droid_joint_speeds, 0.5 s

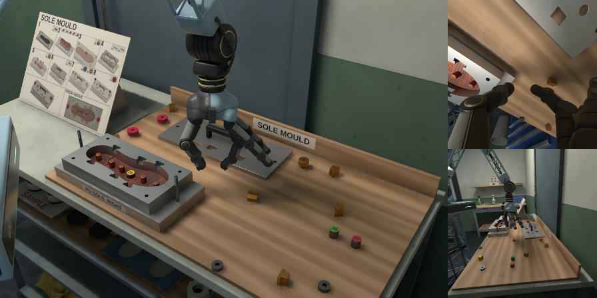R joints -23 37 3 116 -13 33 55, 570 217 108, -5 -13 -99, 95 -30 -1, 32, tips 0 -29 176, 30 125 157, 0 27 178, -30 125 157. Torso joints 599. Base. Camera 314 -640 729, 26 79 -55, 95 -32 0

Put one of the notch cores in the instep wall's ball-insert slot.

[0.03, 0.18, -0.19, -0.31, 0.45, 0.37, 0.80, 0.79, 0.000, 0.000, 0.000, 0.000, 0.000, 0.000, 0.000, 0.000, 0.000, 0.000, 0.000, 0.000, 0.000, 0.000, 0.000, 0.000]
